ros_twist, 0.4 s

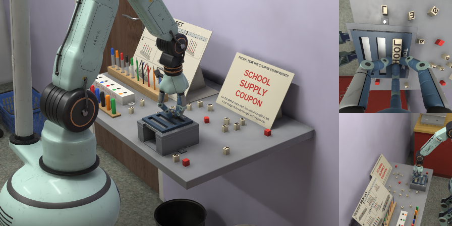R 385 92 100, 5 6 -100, 89 -46 2, 10, tips 0 -16 147, 14 10 147, -5 4 141. Base. Camera -531 -1244 868, 50 75 -43, 82 -57 -4

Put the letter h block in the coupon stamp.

twist: {linear: {x: 0.000, y: -0.001, z: 0.000}, angular: {x: 0.00, y: 0.00, z: 0.00}}
gripper: {position: 0.021}
thumb: {thumb_x: 0.000, thumb_y: -0.017, thumb_z: -0.001}
index: {index_x: 0.012, index_y: 0.008, index_z: 0.001}
middle: {middle_x: -0.010, middle_y: 0.008, middle_z: 0.000}
cmd_vel: {linear: {x: 0.000, y: 0.000}, angular: {z: 0.000}}
